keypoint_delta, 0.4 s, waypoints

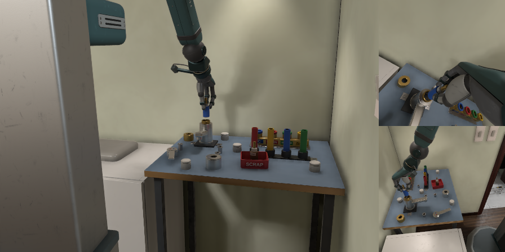R 57 227 1230, -1 100 0, 49 0 87, 16, tips 15 30 124, 22 61 125, 4 61 125. Base. Camera 1231, -1 24 97, 100 3 0

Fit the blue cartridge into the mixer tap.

R499504501507499512493499487t503521493i498485494m500494498 B500500500
